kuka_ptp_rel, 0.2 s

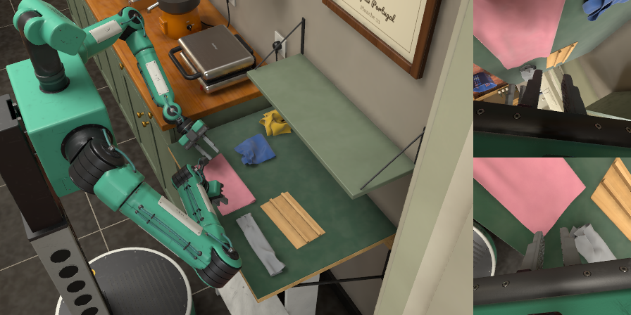R joints 41 45 -89 126 11 -82 31, 430 -157 68, 52 0 -86, 72 -55 43, 23. L joints 76 39 -127 112 -39 -21 -111, 490 35 104, 38 -77 -51, 83 4 56, 28. Torso joints 765. Base. Camera 25 -1251 1504, 28 63 -72, 89 -45 -5

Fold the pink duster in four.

R: PTP_REL {A1 0.74, A2 -0.39, A3 0.69, A4 -0.40, A5 3.23, A6 -0.83, A7 2.79}
R: GRIP(25.9)
L: PTP_REL {A1 -0.12, A2 -1.62, A3 0.76, A4 -0.14, A5 5.19, A6 -2.85, A7 2.50}
L: GRIP(30.9)
SET_torso({t1 -0.9})
